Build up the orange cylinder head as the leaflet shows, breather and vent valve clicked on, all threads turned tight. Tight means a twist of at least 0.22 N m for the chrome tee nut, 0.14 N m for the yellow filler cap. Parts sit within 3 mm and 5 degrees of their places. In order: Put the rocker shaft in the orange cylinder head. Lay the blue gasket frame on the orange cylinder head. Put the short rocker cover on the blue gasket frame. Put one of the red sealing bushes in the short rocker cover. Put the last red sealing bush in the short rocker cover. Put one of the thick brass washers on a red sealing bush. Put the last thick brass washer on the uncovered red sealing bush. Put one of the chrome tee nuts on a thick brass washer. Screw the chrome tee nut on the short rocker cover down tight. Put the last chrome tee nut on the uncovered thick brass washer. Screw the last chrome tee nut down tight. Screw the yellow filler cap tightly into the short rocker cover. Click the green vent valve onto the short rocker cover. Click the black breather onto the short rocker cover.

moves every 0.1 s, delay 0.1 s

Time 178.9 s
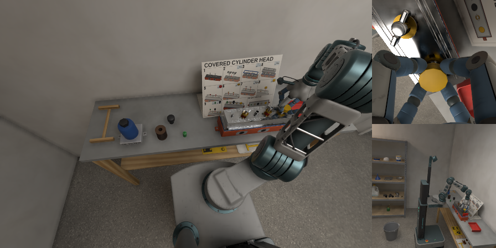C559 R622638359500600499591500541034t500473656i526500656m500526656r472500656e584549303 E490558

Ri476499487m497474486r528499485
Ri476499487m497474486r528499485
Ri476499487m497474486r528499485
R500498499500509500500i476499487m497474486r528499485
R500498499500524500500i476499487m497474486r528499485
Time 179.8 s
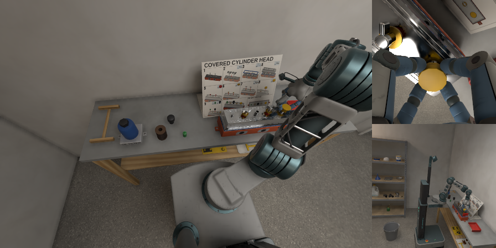C559 R623638359500600499598500522035t500472656i526500656m500526656r472500656e583549304 E490558

Ri476499488m496475487r529499485
Ri476498488m496475487r529498485
Ri476498488m496475487r529498485
R499499499500505500500i476498488m496475487r529498485
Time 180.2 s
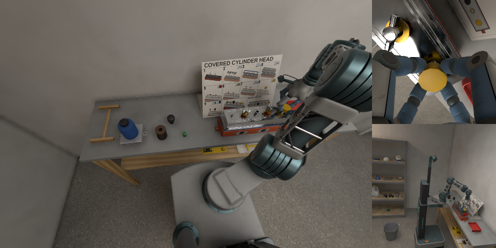C559 R623638359500600499596500529035t500472656i526500656m500526656r472500656e583549304 E490558

R499499499500511500500i476498488m496475487r529498484
R499499499500509500500i476498488m496475487r529498484
Ri476498488m496475487r529498484
Ri476498488m496475487r529498485
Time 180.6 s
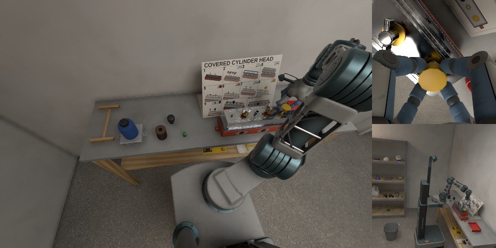C559 R623638359500600499598500520035t500472656i526500656m500526656r472500656e583549304 E490558

Ri476498488m496475487r529498485
Ri476498488m496476487r529498485
R499499500499504500500i477498488m496476487r529498484
R499499500499506500500i477498488m496476487r529498484
R499499499500505499500i477498488m496476487r528498485
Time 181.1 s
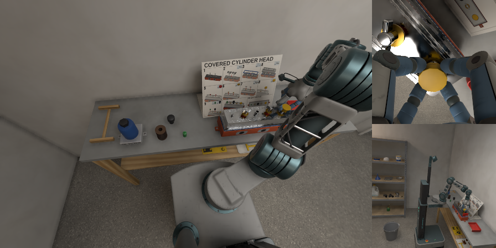C559 R623638359500600499599500517035t500471656i526500656m500526656r472500656e583549304 E490558

Ri477498488m496476487r528498485
Rt499517493i477497488m496476487r528498485
Ri477497488m496476487r528497485
Rt500513495i482498492m497481491r522498490
Rt500504498i494499497m499494497r508499497
Rt500499500i501500500m500501500r499500500
Rt500497500i503500500m500503500r497500500
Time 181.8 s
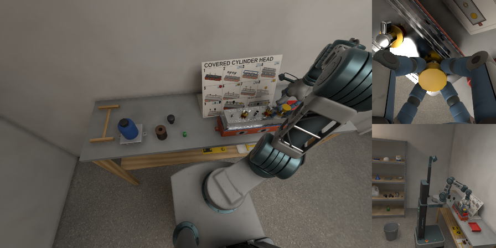C559 R623638359501600499599500515036t500471656i527500656m500526656r471500657e582549304 E490558

R499500500t500496500i504500500m500504500r496500500
hold
Rt500499500
Rt500499500i504500500m500504500r498500500
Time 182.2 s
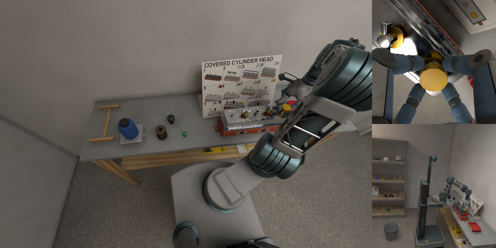C559 R623638359501600499599499514045t500467656i531500657m500531657r467500657e582549304 E490558

Rt500498501m500504501r497500501
Ri504500501m500504501
R500499500t500498501
R500492500m500502500
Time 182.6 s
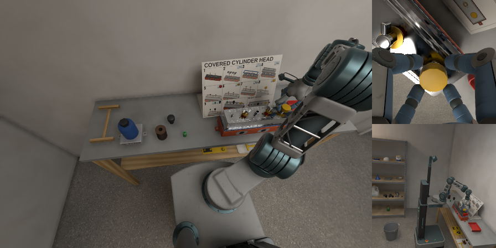C559 R623638359501600499599499514050t500465657i535500657m500535657r465500658e582549304 E490558

R499485500501500499500r499500500
R495480498508499493500m500501500
R490477497515498487500
R477475494518497484500e465496440
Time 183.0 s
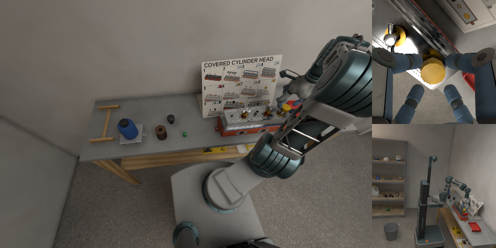C559 R621632358508599507599492514053t500464657i536500657m500536657r464500658e579548299 E490558

R464477494519495485500
R453483492517494489500
R446489492513494493500
R442494493509494497500
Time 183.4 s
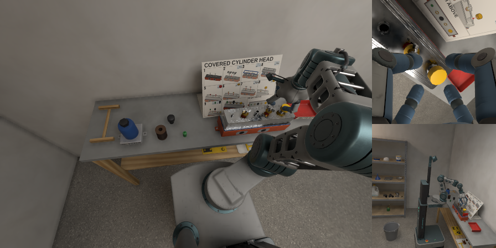C559 R606623357525591534594468516053t500464657i536500657m500536657r464500658e565549272 E490558

R443498495506494500500e516529465
R456501497503495502500e541516483
R471501498501497502500e552503501
R479501498500498501500e547497509
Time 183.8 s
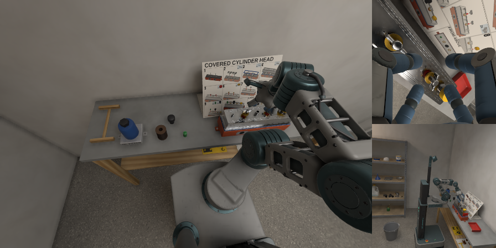C559 R585622355523587543592466520053t500464657i536500657m500536657r464500658e572560256 E490558

R479501499500497501500e536493513
R478501500500497501500e528493515
R477502499501497502500e524495517
R463504500501496503500e522493527
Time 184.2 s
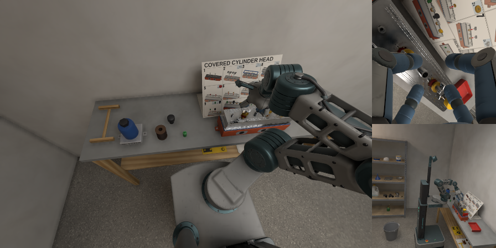C559 R576623355520587545592467523053t500464657i536500657m500536657r464500658e588558261 E490558

R448507498500494503500e513484535
R441509497498493504500e496480531
R440512494495493505500e481481523
R441514491492493506500e478487522
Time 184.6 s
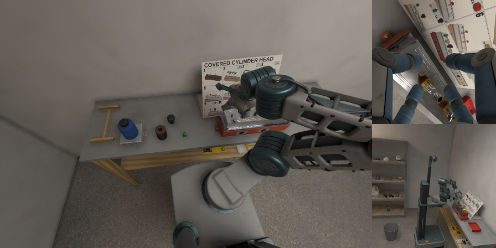C559 R555626354512588545591472530053t500464657i536500657m500536657r464500658e593552274 E490558

R442515489490494506500e478492524
R444516487488494505500e475494525
R445516484486494505500
R445515484485495504500
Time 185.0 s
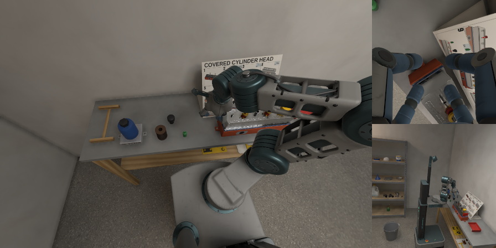C559 R530633348503595532590483541053t500464657i536500657m500536657r464500658e583548285 E490558

R446514484484496503500
R447512486483496502500
R452509488484497501500
R463505492488498500500
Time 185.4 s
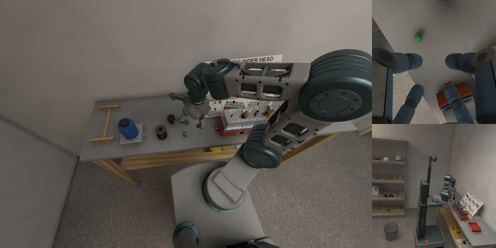C559 R508638341500599510588496548053t500464657i536500657m500536657r464500658e567546297 E490558

R476502496492499500500
R488500498496499500500
hold
hold
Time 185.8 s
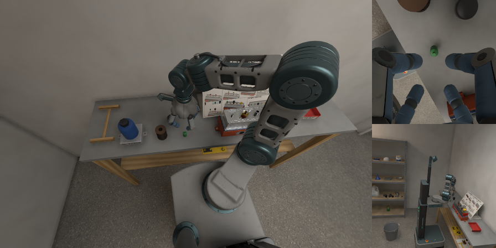C559 R499639339501600500587499549053t500464657i536500657m500536657r464500658e556547304 E490558

hold
hold
hold
R500501500
hold
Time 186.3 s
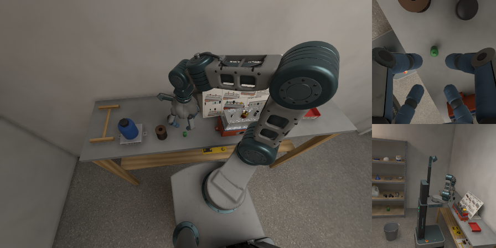C559 R499639339500600500587500549053t500464657i536500657m500536657r464500658e556547304 E490558

hold
hold
R500510500t500504500i495500500m500495500r505500500
R501522501
R501539501t500504500i495500500r505500500
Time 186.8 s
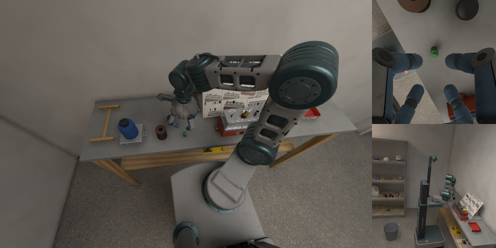C559 R499641339500600500587500549051t500465657i535500658m500535657r465500658e555547305 E490558

R501552500t500504500i495500500m500495500r505500500
R501552500t500504500i496500500m500495500r505500500
R500543500500501501500t500500501i499500500m500499500r501500500
R500527500t500509497i485500494m500486495r515500494
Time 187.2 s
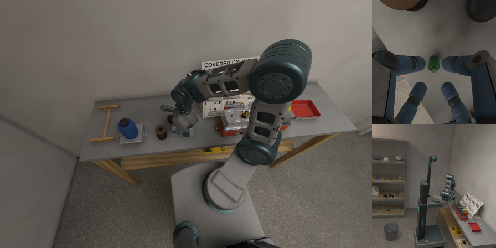C559 R499661339501600500587499549039t500471657i529500657m500529657r471500658e546549310 E490558

R500514499t500501500i498500500m500499500r502500500
R500505500t500510496i485500494m500485494r515500494
Rt500498501i506500502m500505502r494500502
R500500500i506500502
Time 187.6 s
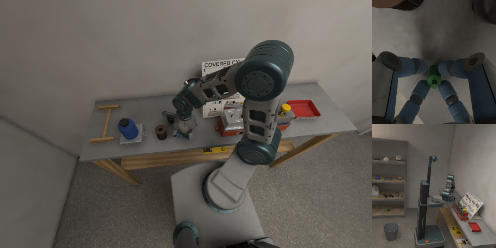C559 R499669339500600500587500549027t500476656i521500655m500522655r479500655e542551313 E490558

Ri509500503m500509503r491500503
Rt500498501i504500502m500504502r496500502
Rm500501501r499500501
Rt500511500i489500500m500489500r511500500
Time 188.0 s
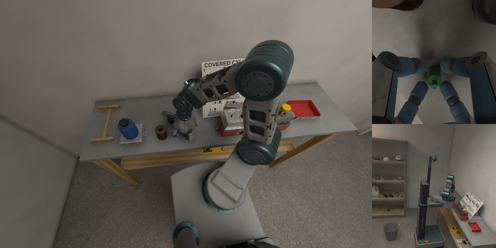C559 R499669339500600500587500549034t500473657i527500657m500527657r473500657e542551313 E490558

Ri488500500m500488500r512500500
Rt500512500i487500500m500487500r513500500
Rt500504498i491500496m500491496r509500496
Rt500512492i479500487m500479487r520500487
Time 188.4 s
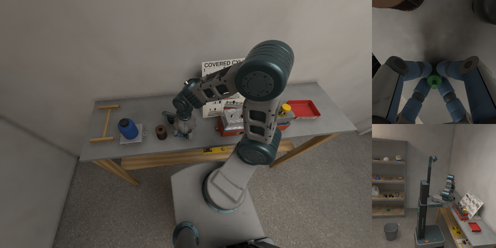C559 R499668339500600500587500549017t500483658i518500659m500519659r482500659e542551313 E490558

Rt500521485i468500476m500467476r532500476
R500497500t500521486i467500475m500466475r533500476
R500491500i467500476m500467476
R502483501t500520488i468500477
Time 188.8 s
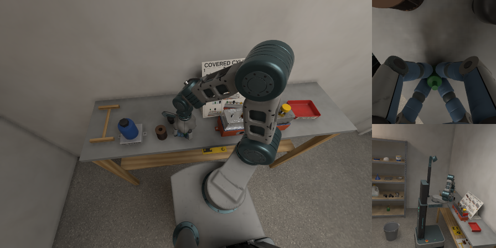C559 R499668339500600500587500549014t500484656i517500657m500517657r484500657e542551313 E490558

R507474502501499500500
R518469506505498501500
R532469510510497501500
R543471514513495500500
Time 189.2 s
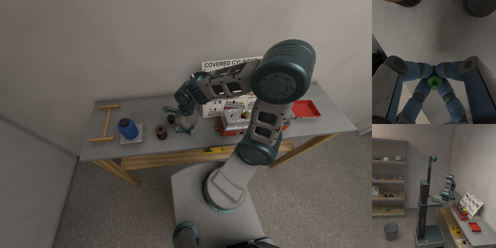C559 R503658340499600503587499550014t500484655i517500657m500517657r484500657e551548307 E490558

R547474517516494499500
R547475518517492498500e541499463
R545473518518491496500e536500463
R545470514515490494500e533502466
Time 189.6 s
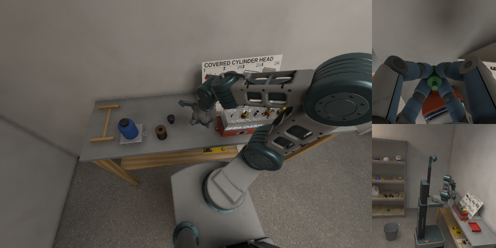C559 R522646348497597525582488556014t500484655i517500657m500517657r484500657e571546292 E490558

R544468510509488492500e530505468
R544468504499488492500
R544468497489490493500
R539474496481492495500
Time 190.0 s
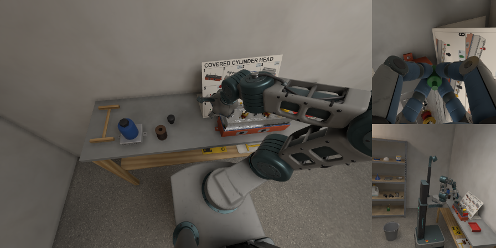C559 R541633352500593537570473567014t500484655i517500657m500517657r484500657e583548277 E490558

R532483499476494499500
R525491502478496501500
R518497502484498501500
R510500501490500501500
